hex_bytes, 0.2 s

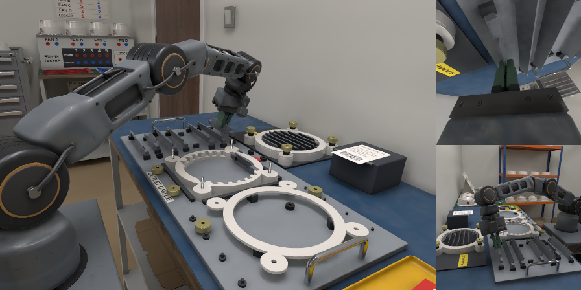R 21 266 923, -32 93 18, -86 -21 -46, 2. Base. Camera 1129, 1 35 94, 100 -3 0

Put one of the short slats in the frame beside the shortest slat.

7E08526FE82A82C744FFE800800800
